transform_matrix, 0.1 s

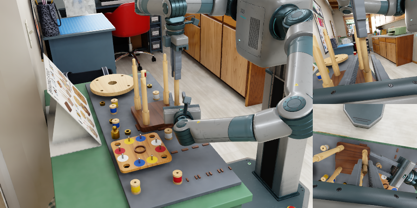R 498 93 226, 0 0 -100, -2 100 0, 18. L 505 117 148, -26 -97 0, -97 26 0, 40. Base. Camera 917 1204 749, -25 -84 -48, -95 31 -5
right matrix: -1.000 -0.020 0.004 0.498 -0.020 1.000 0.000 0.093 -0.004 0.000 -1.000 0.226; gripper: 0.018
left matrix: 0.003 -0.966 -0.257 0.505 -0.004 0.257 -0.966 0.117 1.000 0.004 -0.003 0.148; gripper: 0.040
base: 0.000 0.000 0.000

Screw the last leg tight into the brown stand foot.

right matrix: -0.795 0.607 0.002 0.497 0.607 0.795 -0.004 0.093 -0.004 -0.002 -1.000 0.227; gripper: 0.000
left matrix: -0.007 -0.969 -0.248 0.528 -0.094 0.247 -0.964 0.157 0.996 0.016 -0.093 0.150; gripper: 0.043
